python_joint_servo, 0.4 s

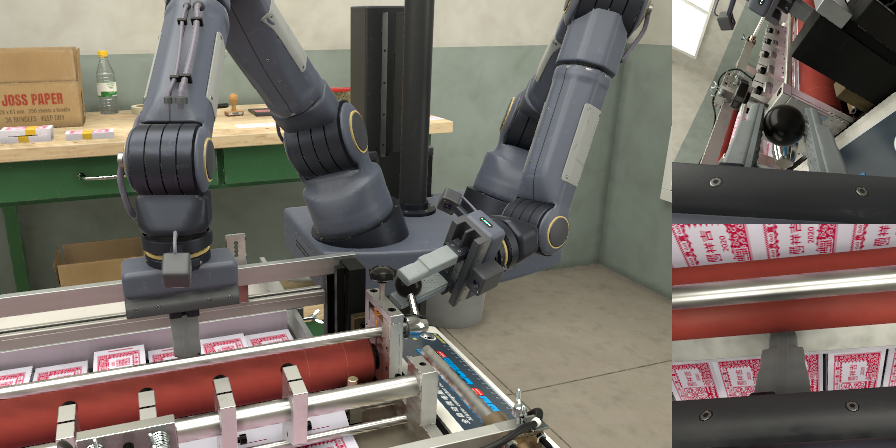R joints 36 27 4 92 -24 52 -19, 418 -471 75, 0 0 -100, 0 -100 0, 0. L joints -33 61 -3 109 135 58 -61, 429 -223 135, 29 -95 -13, -44 -1 -90, 31. Torso joints 484. Camera 1033 -507 427, -90 30 -31, 32 95 -1
right.servo_j([0.631, 0.469, 0.076, 1.612, -0.421, 0.912, -0.329])
right.gripper.move(0.000)
left.servo_j([-0.569, 1.062, -0.058, 1.907, 2.354, 1.015, -1.066])
left.gripper.move(0.031)
torso.move(0.484)

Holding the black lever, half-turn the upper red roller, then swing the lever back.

right.servo_j([0.602, 0.382, 0.093, 1.558, -0.390, 1.054, -0.348])
left.servo_j([-0.571, 1.065, -0.061, 1.910, 2.348, 1.013, -1.074])
left.gripper.move(0.001)
